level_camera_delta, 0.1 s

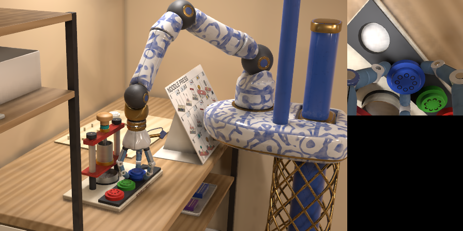R -98 681 1484, 1 100 0, -6 0 -100, 50, tips 0 -32 146, 29 17 147, -29 16 146. Base. Camera 725, 1 31 95, 100 -3 0

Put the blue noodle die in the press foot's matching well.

R500503500500500500485t500511497i486491495m513493496 B500500500
